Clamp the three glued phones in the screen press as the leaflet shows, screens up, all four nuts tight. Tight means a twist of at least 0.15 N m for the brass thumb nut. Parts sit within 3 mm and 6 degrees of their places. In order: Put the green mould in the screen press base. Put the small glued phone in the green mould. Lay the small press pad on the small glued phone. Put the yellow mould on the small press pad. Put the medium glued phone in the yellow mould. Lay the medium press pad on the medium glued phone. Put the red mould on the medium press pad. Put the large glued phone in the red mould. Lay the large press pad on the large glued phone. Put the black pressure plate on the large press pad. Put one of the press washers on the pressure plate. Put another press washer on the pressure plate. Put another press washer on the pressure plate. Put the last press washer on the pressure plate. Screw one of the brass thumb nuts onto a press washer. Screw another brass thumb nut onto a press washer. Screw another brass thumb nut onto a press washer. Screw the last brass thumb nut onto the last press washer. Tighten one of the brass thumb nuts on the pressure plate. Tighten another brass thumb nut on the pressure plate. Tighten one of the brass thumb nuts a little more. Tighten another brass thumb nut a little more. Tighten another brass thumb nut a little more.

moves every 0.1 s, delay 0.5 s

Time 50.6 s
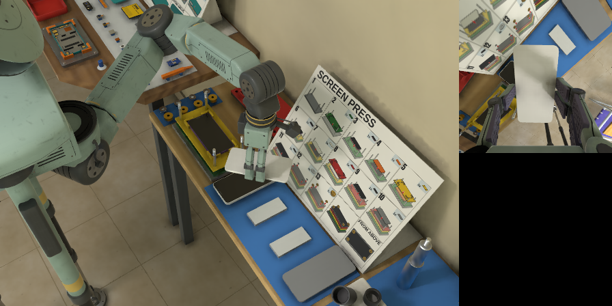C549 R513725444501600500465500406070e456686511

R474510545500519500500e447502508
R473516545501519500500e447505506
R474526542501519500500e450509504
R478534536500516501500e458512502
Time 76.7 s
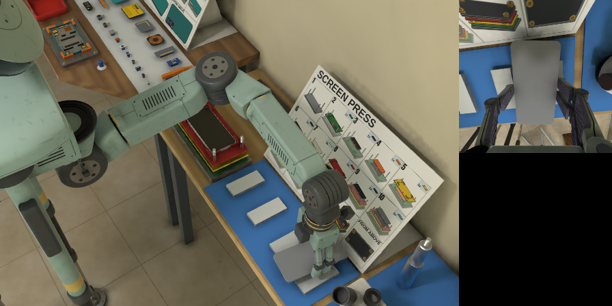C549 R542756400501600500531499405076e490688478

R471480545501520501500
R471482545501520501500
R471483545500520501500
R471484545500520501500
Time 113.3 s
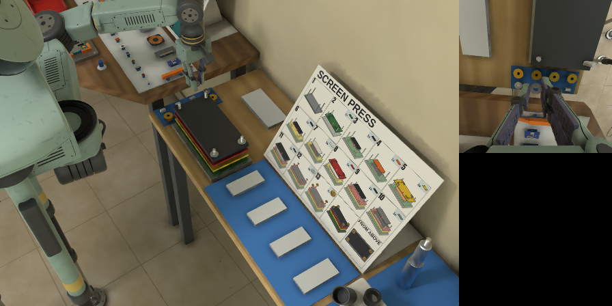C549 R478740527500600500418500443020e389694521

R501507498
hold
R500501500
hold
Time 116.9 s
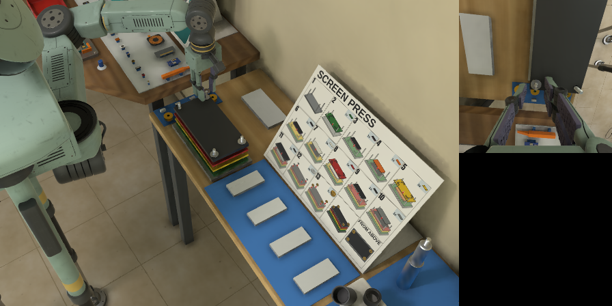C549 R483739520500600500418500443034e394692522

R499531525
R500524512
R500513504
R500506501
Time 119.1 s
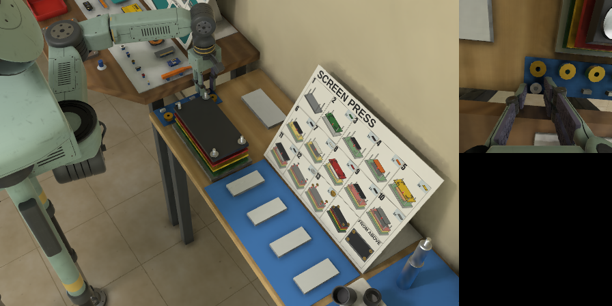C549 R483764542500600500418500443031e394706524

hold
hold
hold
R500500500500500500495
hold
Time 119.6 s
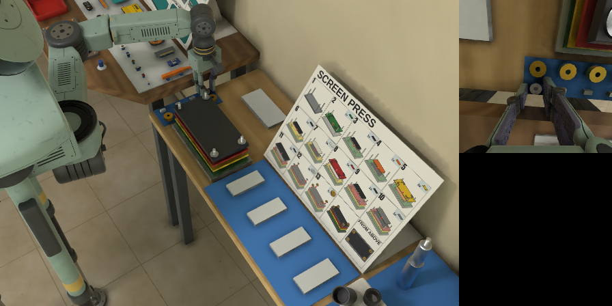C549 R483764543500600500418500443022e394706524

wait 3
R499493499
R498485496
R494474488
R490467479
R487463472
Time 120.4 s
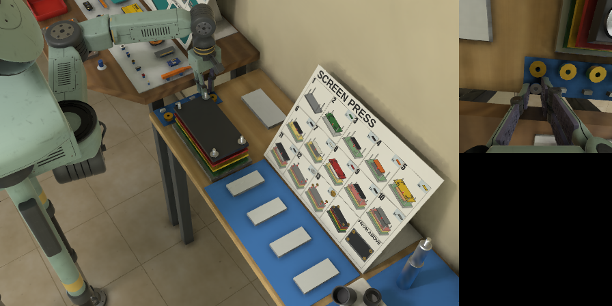C549 R483764543500600500418500443020e394706524

R485464468
R483467467
R482469464
R482471462
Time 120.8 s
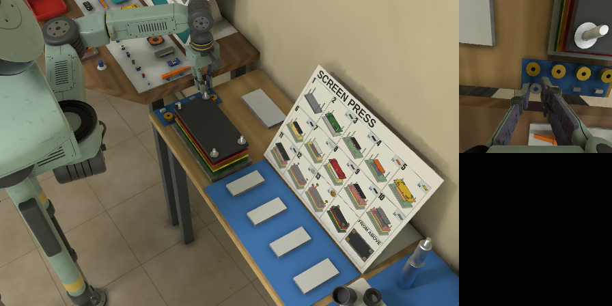C549 R481755538501600501418501443020e391701523

R482474463
R484479465
R485485468
R491497480
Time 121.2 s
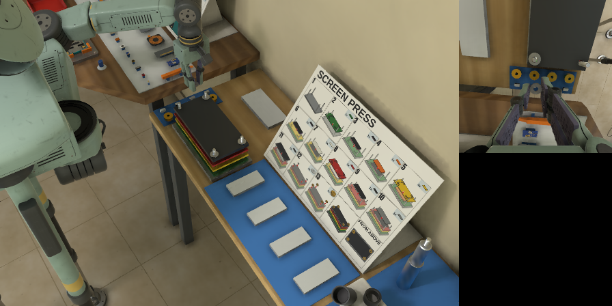C549 R474740524501600501418501443020e384694519

R496505490
R499506497
R499503499
hold
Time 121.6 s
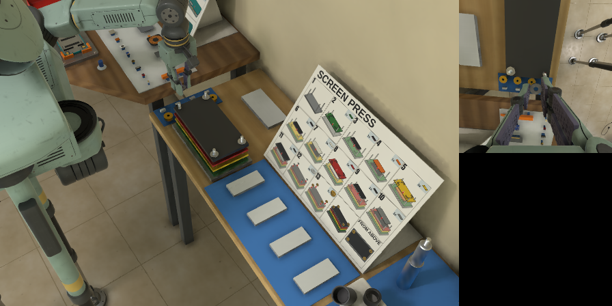C549 R466731510501600501418501443020e378688515

hold
hold
hold
hold
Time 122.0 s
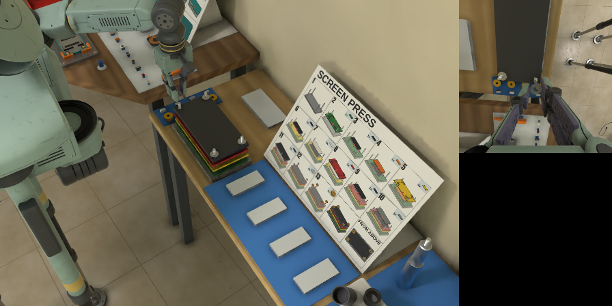C549 R465733507500600500418500443020e376689515

R501508500
R501517500
R501520500
R501517501
R500512500
R500508500
R500505500
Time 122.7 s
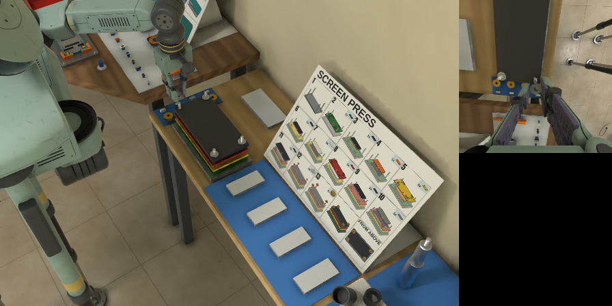C549 R465735507500600500418500443020e376691515

R500503500
R500502500
hold
hold
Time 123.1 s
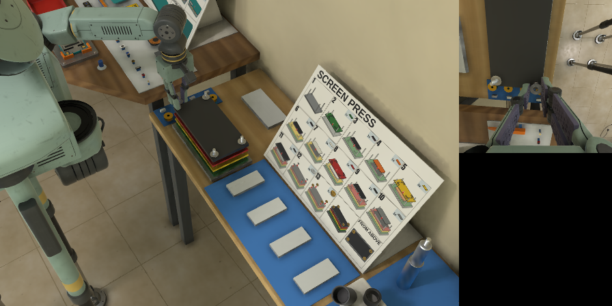C549 R465741507500600500418500443020e376693516

hold
R500503500
R500506500
R500507500
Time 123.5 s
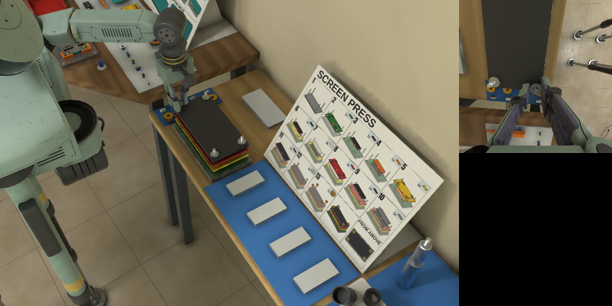C549 R465743507500600500418500443020e376694516

R500506500500500500514
R500504500
hold
hold
hold
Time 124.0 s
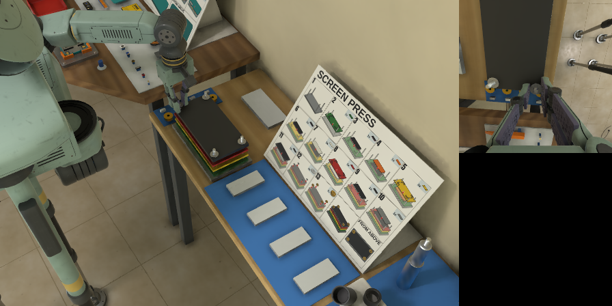C549 R465744507500600500418500443020e376695516

hold
hold
hold
R499492501
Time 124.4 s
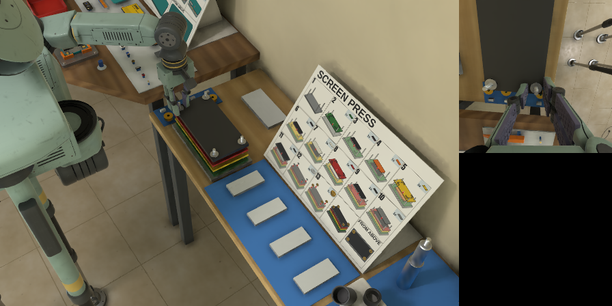C549 R465746507500600500418500443034e376695516

R497485502500498500500
R492484506500492500500
R487489511500487500505
R484500515500484500500
R483513516500483500500
R485528514500485500500
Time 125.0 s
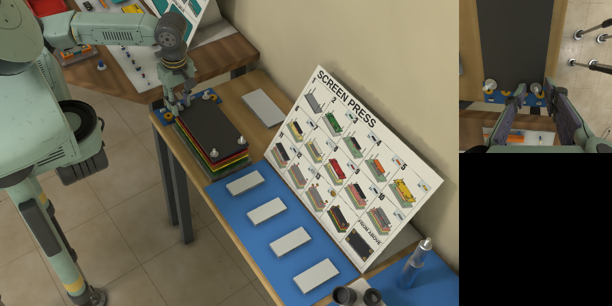C549 R465744507500600500418500443034e375694516

R488537510500488500500
R493533506500493501500
R497523502500497500500
R500511500
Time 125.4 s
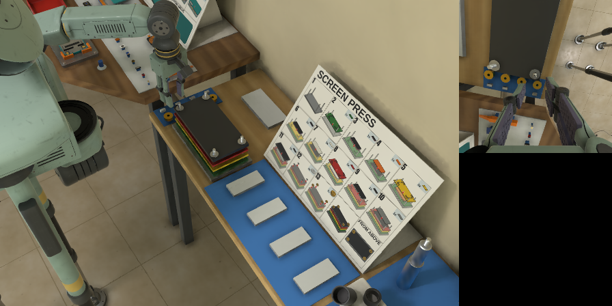C549 R460741512500600500430500428039e369693512

R500504500
hold
hold
hold
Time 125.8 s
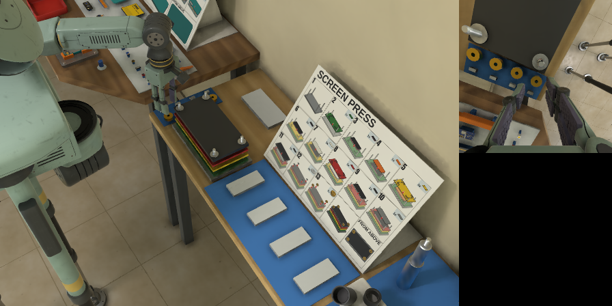C549 R456754516500600500441500419039e365699511

R499505499
R498510499
R498515499
R499517500
R500514500
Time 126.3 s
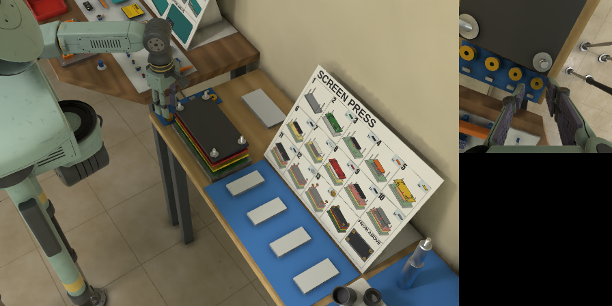C549 R456756516500600500442500419039e365700511

R500510500
hold
hold
R500500500
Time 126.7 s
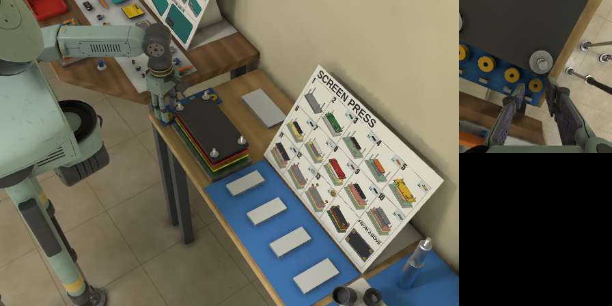C549 R455762516500600500442500419039e364703511

R500500500500500500475
hold
hold
hold
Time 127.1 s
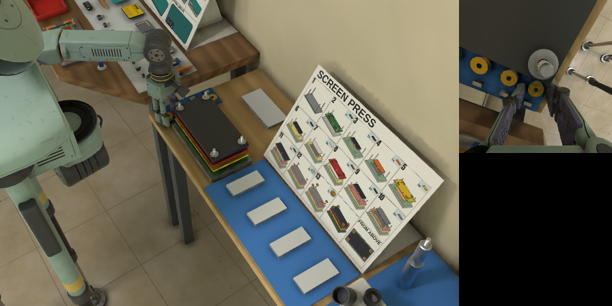C549 R455764516500600500442500419039e364704511

hold
hold
hold
hold
hold
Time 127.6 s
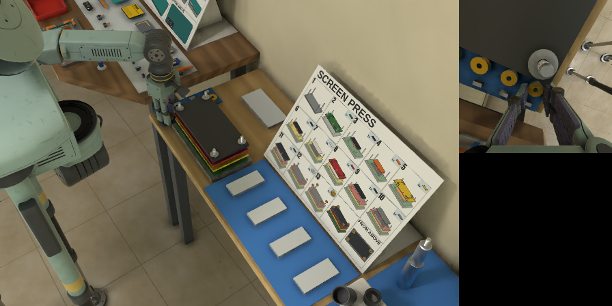C549 R455765516500600500442500419026e364704511

hold
R500491500
R500480499
R501465498500498501500
R503453497500495501500
R507447495500489500500
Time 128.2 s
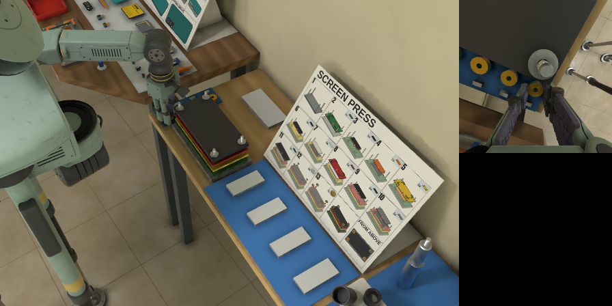C549 R455765516500600500442500419025e364704511

R512446492500482500500
R518450488500473500500
R524455483500465500500
R529462478499457500500e531473505
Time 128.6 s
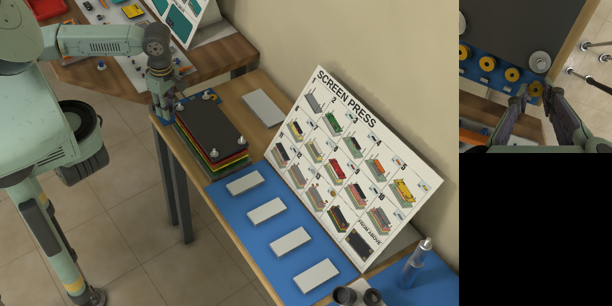C549 R455754516500600500443500418025e365697511

R534468475499450500500e538489514
R535478474500448500500e540497517
R535484474500448500500e540492512
R535490474500447499500e540492509
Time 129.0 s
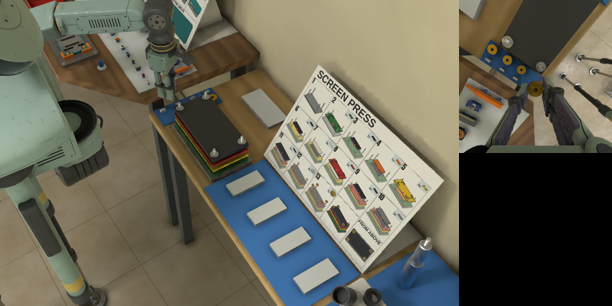C549 R461732511500600501471500404025e372681510

R535495474500447499500e541496509
R535499474500447499500e542497507
R536502474500447500500e543499506
R536506473500446500500e545504506
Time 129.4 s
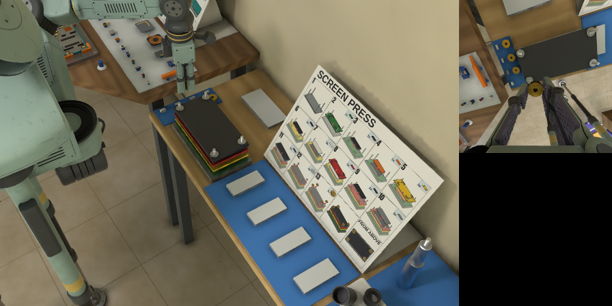C549 R474720501500600500541500409025e389676515

R535510474500448499500e545510506
R534517474500448499500e542506502
R531522476500452499500e534496496
R521522484500467499500e521495495
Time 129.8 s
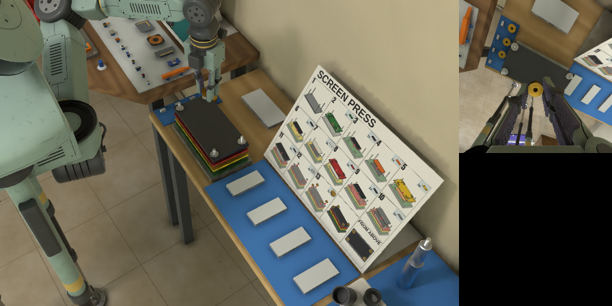C549 R489718489500600500593500463025e408674517

R510517493500484499500e510507502
R503511499499494499500e505515506
Re503514506
hold
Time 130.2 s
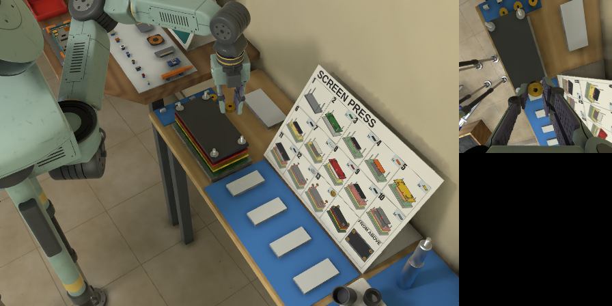C549 R503724478499600500593501536025e425675517

hold
hold
hold
hold
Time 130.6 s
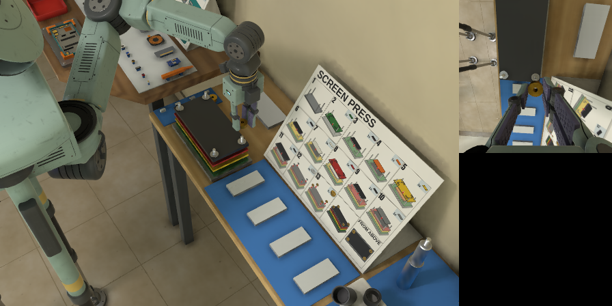C549 R508730475500600500583500556025e429679518

R500509500
R500518500
R500521500
R500519500
R499514500
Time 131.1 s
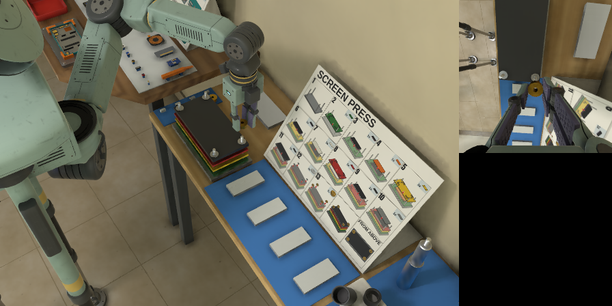C549 R507730475500600500583500556025e429679518

R499508500
R500504500
R500504500
hold
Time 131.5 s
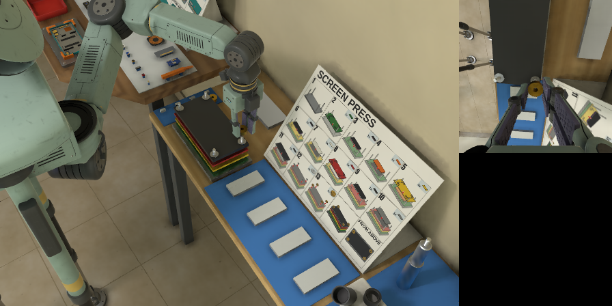C549 R508738475500600500583500556025e429682519

R500501500
hold
hold
R500503500
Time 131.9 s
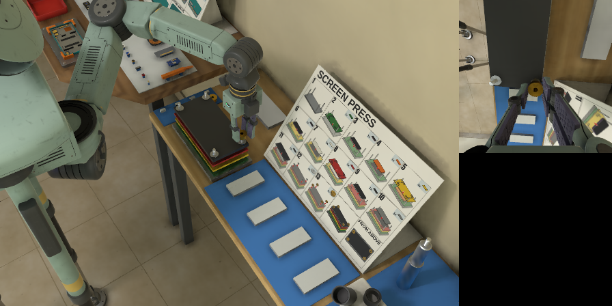C549 R507741475500600500583500556025e429683520

R500506500500501500500
R500507500500508500500
R500506500500517500500
R499503500501534500500e504515504
R499502500501549500500
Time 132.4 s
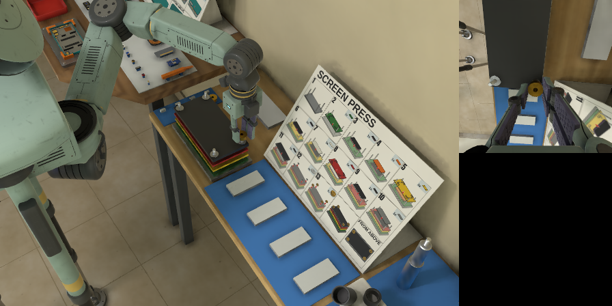C549 R507742474500600500583500556025e429684520

R499502501500556500500
R499502501500557500500
R500502501500557500500e504520504
R500502501500558500500
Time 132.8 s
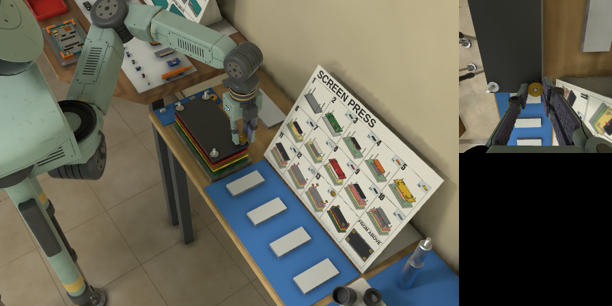C549 R507743474500600500591500541025e430686521

R500502501501559500500e501505501
R500502501501558500500e500500500
R500502501500558500500e499503501
R500502501500559500500e498498500
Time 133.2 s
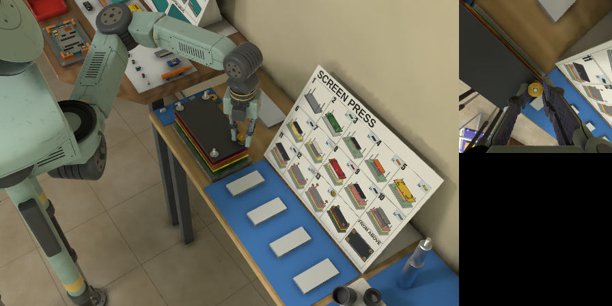C549 R507743475500600500589500454025e432695523

R500502501500557500500
R500502501500558500500e501506501
R500502501500558500500e499499500
R500502500500558500500
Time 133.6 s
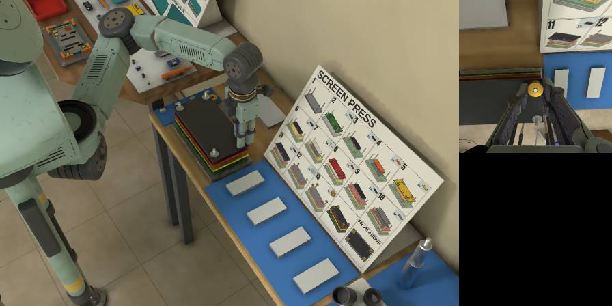C549 R507743475500600500524500403025e432697523

R500502500500558500500e499499500
R500502500500559500500e499495499
R500502500500559500500
R500502500500558500500e501502500
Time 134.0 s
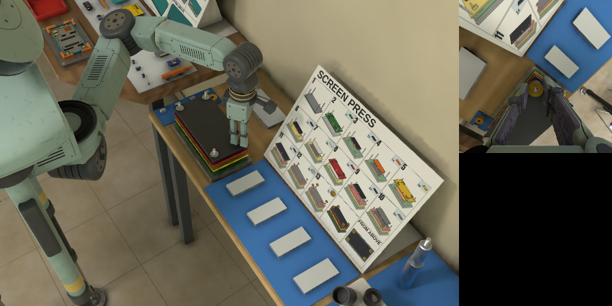C549 R507743475500600500445500417025e432697523

R500502500500559500500e500500500
R500502500500558500500
R500501500500558500500e498497500
R500501500500559500500e498497500
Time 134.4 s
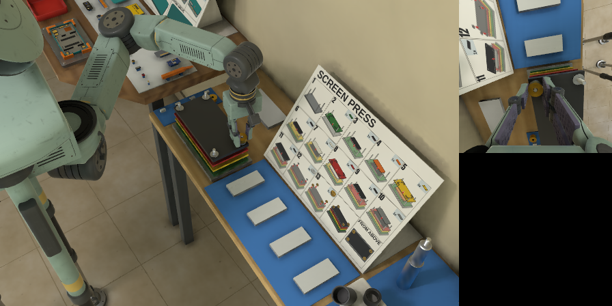C549 R508743475500600500401500485025e432697523

R500501500500558500500
R500501500500556500500e499498500
R500501500500547500500
R500501500500533500515
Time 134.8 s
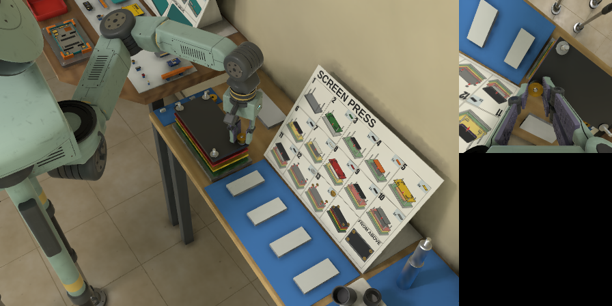C549 R508743475500600500423500564025e432697523

R500501500500508500511e499499500
R500501501500484500500
R499500500500463500500
R499500500500451500500
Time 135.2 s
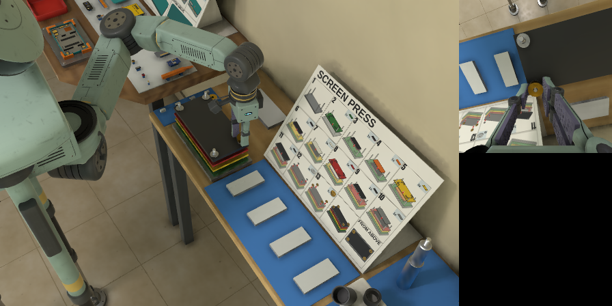C549 R508744475500600500489500599025e433696523

R500500500500447500500
R500499500500444500500
R500500500500444500500
R500500500500445500500
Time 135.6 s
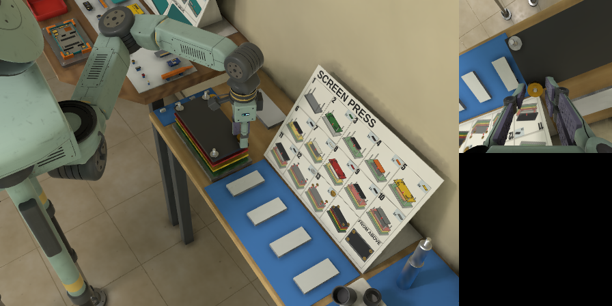C549 R508744475500600500474500596037e432694523

R500500500500446500500e498490497
R500500500500446499500e498497499
R500500500500445499500e498497499
R500499500500445500500e500502501
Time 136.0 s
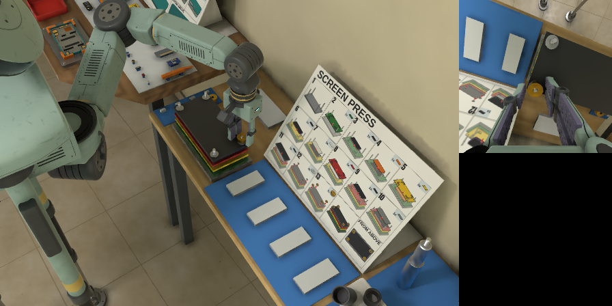C549 R508744475500600500418500558037e430689521

R500499500500444500500
R500500500500445500500e500503501
R500500500500444500500
R500501500500445500500e501503501
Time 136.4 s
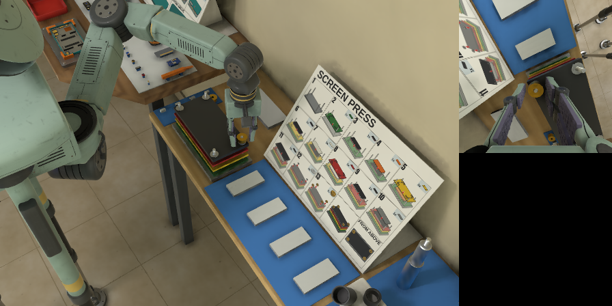C549 R508744475500600500404500473037e429684520

R500500500500444500500e500501501
R500500499500446500500e500499500
R500500500500445500500e500501500
R500500500500446500500e499498499
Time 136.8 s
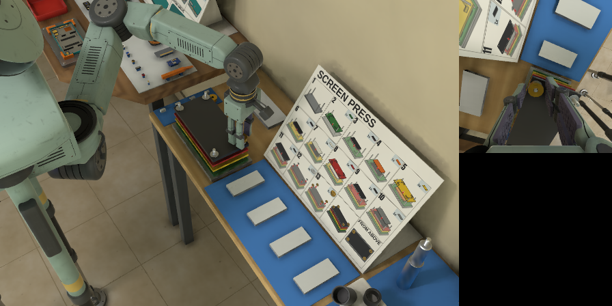C549 R507744475500600500444500417037e429684520

R500500500500445500500e500503501
R500500500500445500500e500499500
R500500500500444500500e500502501
R500500500500445500500e500500500
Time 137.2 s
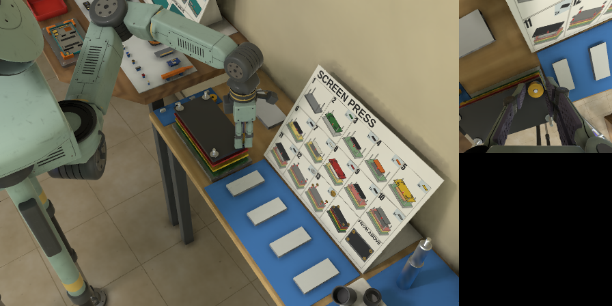C549 R507744475500600500530500405037e429684520

R500500500500446500500e498498500
R500500500500445500500e499501501
R500500500500445500500
R500500500500448500500e498489496
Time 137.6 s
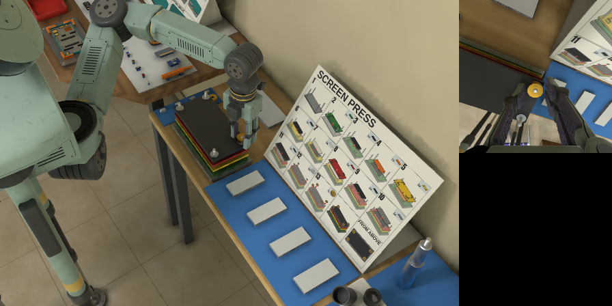C549 R507744475500600500590500456037e429684520

R499499500500467500500
R500500500500487500500
hold
R500500500500501500478
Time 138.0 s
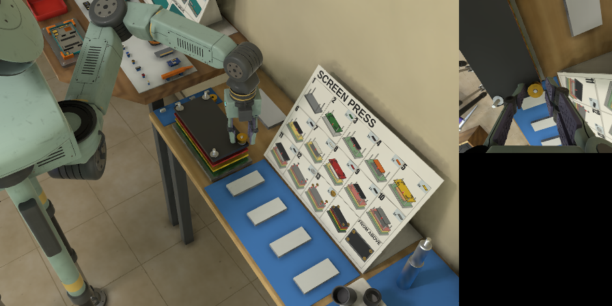C549 R507744475500600500595500533037e429683520

hold
R500500500500500500500
hold
hold
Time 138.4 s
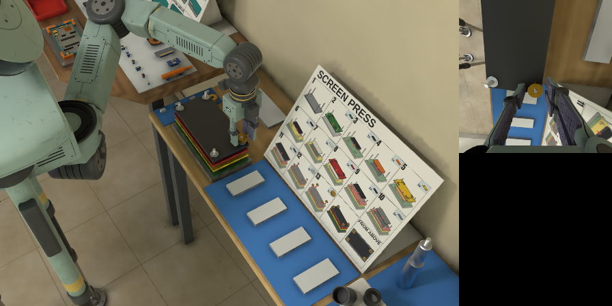C549 R507744475500600500581500559037e428680519

hold
hold
hold
R500500500500523500500
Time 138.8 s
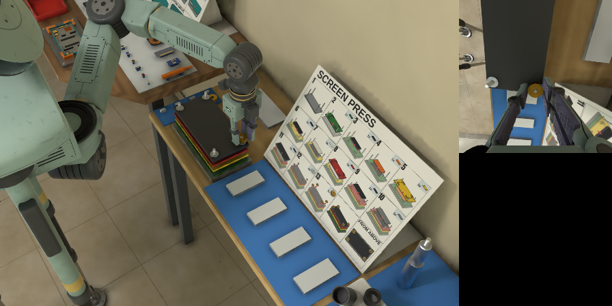C549 R507744475500600500581500559027e428680519

R501500500500547500500
R501500500500558500500
R501501500500558500500
R500500500500558500500e505523506
